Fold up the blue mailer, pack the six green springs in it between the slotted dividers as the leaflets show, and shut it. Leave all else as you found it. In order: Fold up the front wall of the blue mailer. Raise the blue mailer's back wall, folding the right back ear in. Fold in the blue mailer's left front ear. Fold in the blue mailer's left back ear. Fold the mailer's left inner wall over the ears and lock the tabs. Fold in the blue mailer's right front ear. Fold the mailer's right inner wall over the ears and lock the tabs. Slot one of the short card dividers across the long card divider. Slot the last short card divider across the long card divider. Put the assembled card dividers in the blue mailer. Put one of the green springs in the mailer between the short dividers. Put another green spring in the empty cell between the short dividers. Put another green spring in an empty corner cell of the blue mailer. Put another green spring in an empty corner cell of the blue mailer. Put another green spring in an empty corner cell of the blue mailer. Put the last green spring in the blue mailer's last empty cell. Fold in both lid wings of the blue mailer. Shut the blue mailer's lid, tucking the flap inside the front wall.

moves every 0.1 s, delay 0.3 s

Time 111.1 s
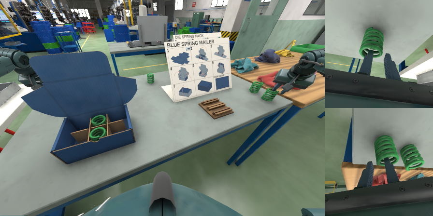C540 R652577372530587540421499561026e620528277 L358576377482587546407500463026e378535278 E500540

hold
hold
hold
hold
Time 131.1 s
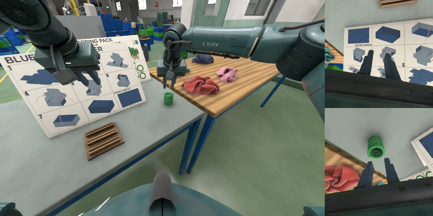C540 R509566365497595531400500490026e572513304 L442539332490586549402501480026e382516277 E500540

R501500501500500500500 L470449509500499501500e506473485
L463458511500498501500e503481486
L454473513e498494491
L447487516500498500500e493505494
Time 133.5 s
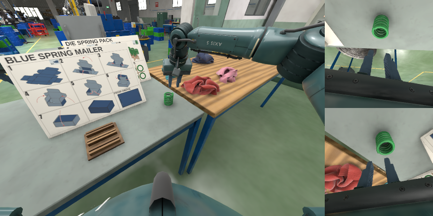C540 R514566367498596528400500492026e574515304 L342559362484587547406500467026e373530267 E500540

hold
L500499500
R500502499 L500502500
R499514498 L498511499
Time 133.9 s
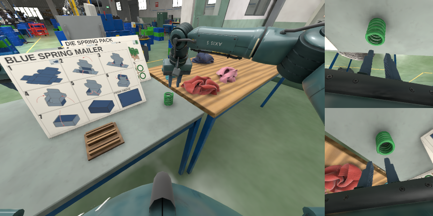C540 R514566367498596528400500492026e573515304 L340566363483587547406500466026e372532267 E500540

R499527498 L497521498
R499531499 L498525499
R500525500 L500521500
R500514500 L500512499
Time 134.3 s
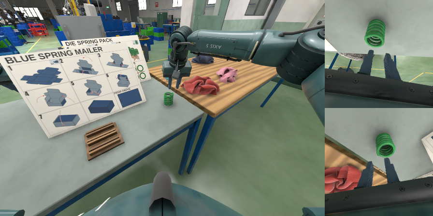C540 R513570367498596528400500492026e574516305 L339569363483587547406500466026e372532267 E500540

hold
hold
hold
R500500500500500500474 L500500501500500500474
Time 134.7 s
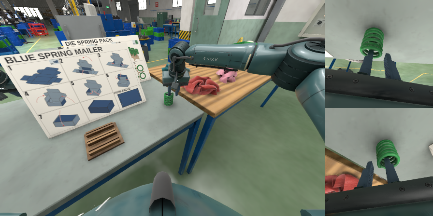C540 R513579367498596528400500492026e575520306 L339576362483587547406500466026e371535265 E500540

hold
L500500500
hold
hold
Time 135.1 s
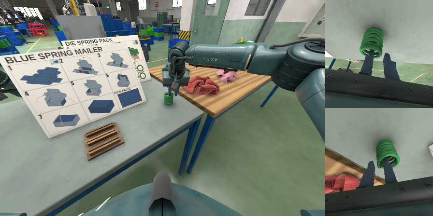C540 R513579366498596528400500492016e575520306 L339576362483587547406500466018e371535265 E500540

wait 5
R500498500 L500497500
R500487500 L500483500
R501474498 L502465500
R507467488500503500500 L510450496501496500500
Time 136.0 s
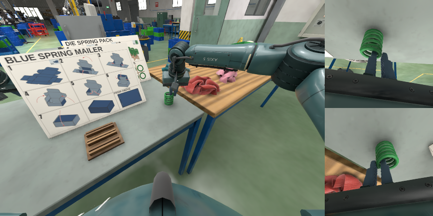C540 R513579366498596528400500492010e575520306 L339576362483587547406500466011e371535265 E500540

R515469476500507500500 L518443493501492500500e501481497
R522475465500510501500e529479482 L523441490500490500500e502479497
R525482461500512501500e532481480 L526441489500489500500e504479500
R522490467500510500500 L526443489500488500500e507479503
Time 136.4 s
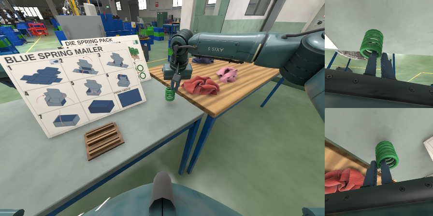C540 R515569363499596528400501495010e576516304 L342561361482587546407500463011e372532266 E500540

R515494476499507500500 L527443489501488500500
R508497488 L527443488501488500500
L527443488500488500500
L527443489500488500500
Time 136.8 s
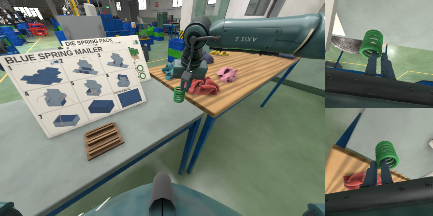C540 R524562349503596528400500510010e588509297 L352536356474587543414500448011e374523266 E500540

L527445488500489500500e522467510
R500499499 L529454482
L533467476501500500500
L537488471501508500500e489500480
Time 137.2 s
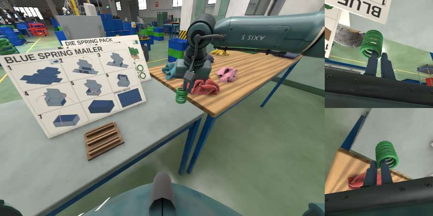C540 R525562347503596527401500511010e590508295 L363512351467587538424500434011e380512270 E500540

L540508469500515500500e480508469
L544527477499520500500e479515472
L546539487499522499500e482521481
L548546494499523499500e485524488
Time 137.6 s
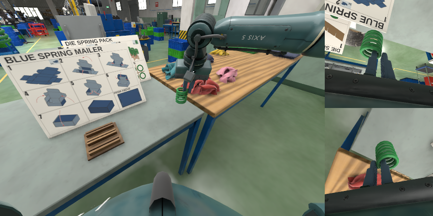C540 R525562347503596527401500511010e590508295 L378502340468586540422500438011e382505267 E500540

L547546495499523499500e488523491
R500499500 L548546494499523499500e490521493
L548546494499523499500e491520494
L549547494500524499500
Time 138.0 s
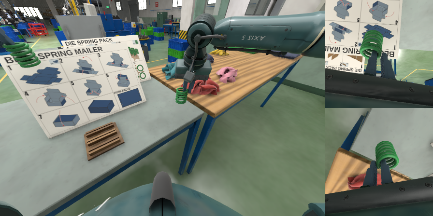C540 R525562347503596527401500511010e590508295 L397518334481586547406499465011e374513258 E500540

L547546494500523499500
L538537494500518499500
L528527495499513499500
L515514497499508499500
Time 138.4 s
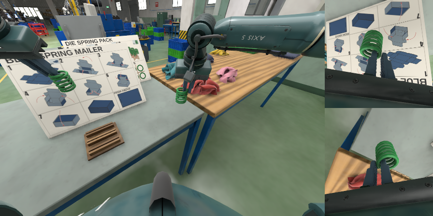C540 R525562347503596527401500511010e590508295 L417537332497586550400499497011e370521256 E500540

hold
L501500499
hold
hold
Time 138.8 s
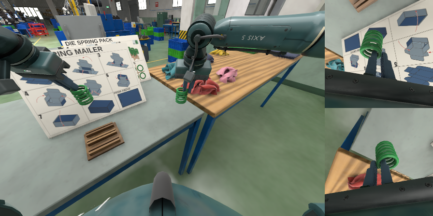C540 R525562347503596527401500511010e590508295 L426547330506587549401500513011e370524257 E500540

B499502505
B499504513
B498506523
B497509533
B496511542
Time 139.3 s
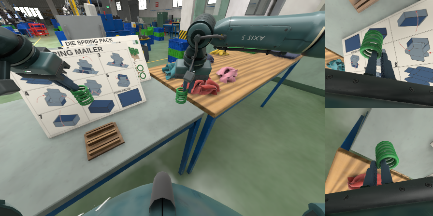C540 R525562347503596527401500511010e590508295 L426547330506587549401500513011e369524256 E500540

B495513550
B494515557
B493518564
B493519570
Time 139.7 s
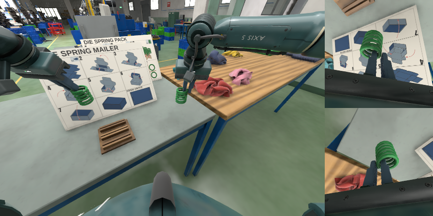C540 R525562347503596527401500511010e590508295 L426547330506587549401500513011e370524256 E500540

B492520576
B491520578
B491522582
B491522582
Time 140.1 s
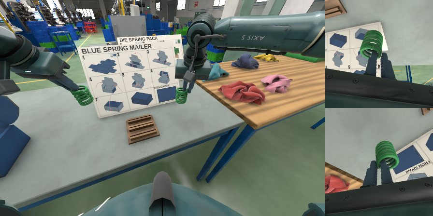C540 R525562347503596527401500511010e590508295 L426547330506587549401500513011e370524256 E500540

B491522582
B491521582
B492521580
B492520577
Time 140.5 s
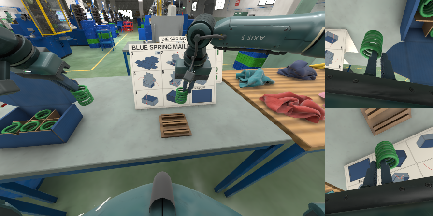C540 R525562347503596527401500511010e590508295 L426547330506587549401500513011e370524256 E500540

B492519571
B493517566
B494516559
B495514552
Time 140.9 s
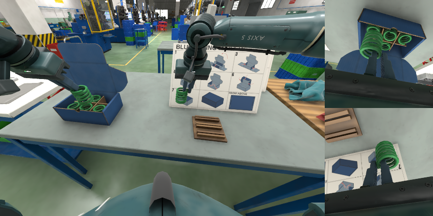C540 R525562347503596527401500511010e590508295 L426547330507587549401500513011e370524256 E500540

B496512545
B497509536
B497507527
B498505517
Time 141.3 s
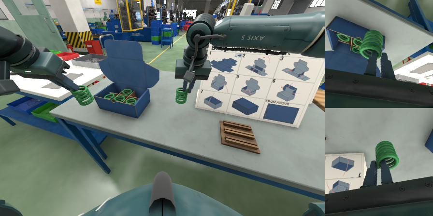C540 R525562347503596527401500511010e590508295 L426547330506587549401500513011e370524256 E500540

B499502507
hold
hold
hold
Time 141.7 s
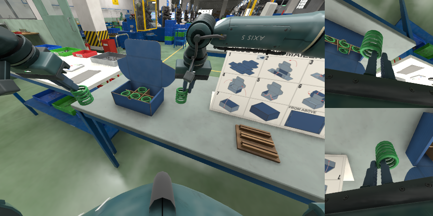C540 R525562347503596527401500511010e590508295 L426547330506587549401500513011e370524257 E500540

hold
L505500509500502500500
L512501520500503500500
L520503534500506500500
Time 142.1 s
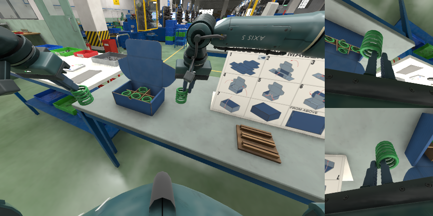C540 R525562347503596527401500511010e590508295 L426547330506587549401500513011e370524256 E500540

L526504544501508500500
L529505549501508500500
L530505551501508500500e528488540
L529504550501509500500e531489538
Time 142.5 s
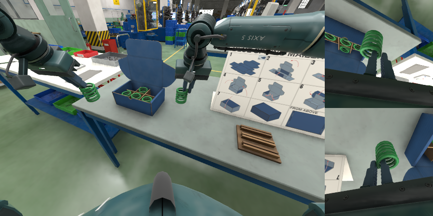C540 R525562347503596527401500511010e590508295 L431547338509587549402500518011e373521263 E500540

L529504550501509500500
L529504550500509499500
L528504549501508499500
L522502538501507500500
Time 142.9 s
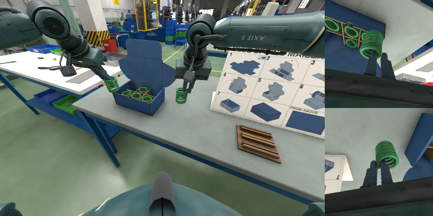C540 R525562347503596527401500511010e590508295 L444550360514587547405500530011e385516280 E500540

L515501526501505500500
L508499514
hold
hold
